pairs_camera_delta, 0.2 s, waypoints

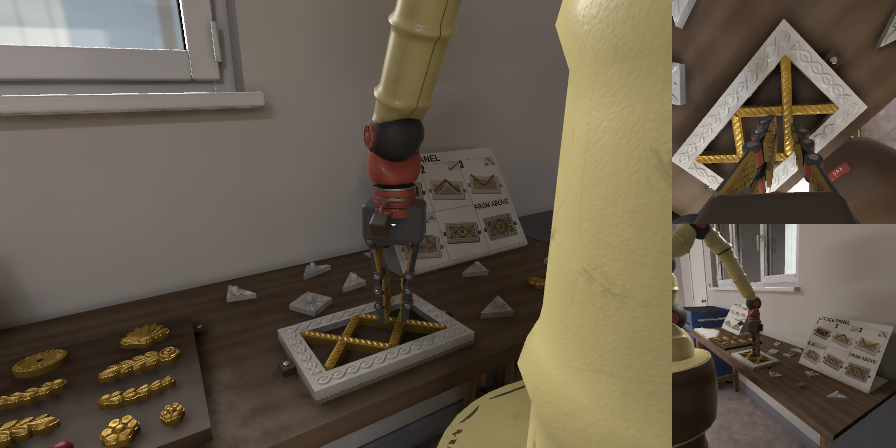R 97 137 597, 5 96 28, 94 5 -33, 19. Base. Camera 1160, -5 -96 -27

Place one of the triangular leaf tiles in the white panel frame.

position x=-38 y=-51 z=+130 rotation rx=-1.0 ry=+0.0 rz=+0.3 | base forward=+0 left=+0 turn_left=+0.0
